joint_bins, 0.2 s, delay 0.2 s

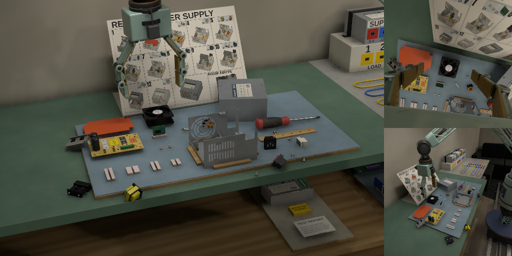R joints -26 48 76 -1 57 37, 860 395 118, -1 -2 -100, -19 -98 2, 153. Torso joints 67. Base. Camera -548 1178 816, 74 -48 -46, -56 -83 -3

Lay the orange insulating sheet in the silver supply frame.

121 141 105 128 138 142 222 128 128 128 128
